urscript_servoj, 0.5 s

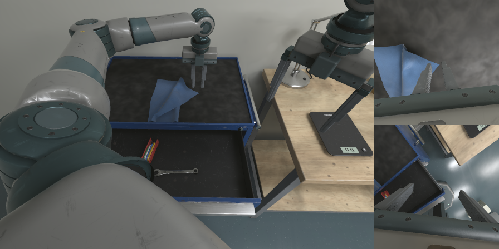R joints 118 3 -105 96 -63 76 -94, 514 96 358, 0 0 -100, 0 -100 0, 128. L joints 67 64 -69 93 80 -90 70, 590 490 153, 0 0 -100, 67 -74 0, 28. Torso joints 834. Camera 109 57 700, 42 44 -79, 72 -69 0
servoj([2.0541, 0.0591, -1.8308, 1.6782, -1.1021, 1.3179, -1.6459]) # right
rq_move(0) # right
servoj([1.1619, 1.1185, -1.2112, 1.6232, 1.3914, -1.5698, 1.2140]) # left
rq_move(200) # left
set_torso([0.834])

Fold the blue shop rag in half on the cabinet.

servoj([1.1023, 1.1310, -1.2205, 1.6234, 1.3688, -1.5047, 1.2060]) # left
